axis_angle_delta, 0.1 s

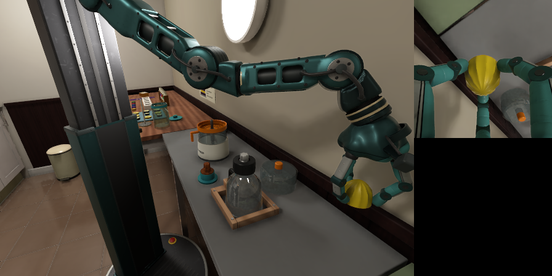R 685 100 138, 0 0 -100, -100 8 0, 47, tips 0 -32 152, 27 15 152, -28 16 152. Base. Camera 657 -336 413, -58 72 -38, 80 60 -6

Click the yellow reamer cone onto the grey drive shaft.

position: 0.0 0.0 2.2; gripper: 3.2; thumb: 0.0 1.4 -0.5; index: -1.9 -1.1 -0.8; middle: 1.8 -1.1 -0.7
base: 0.0 0.0 0.0
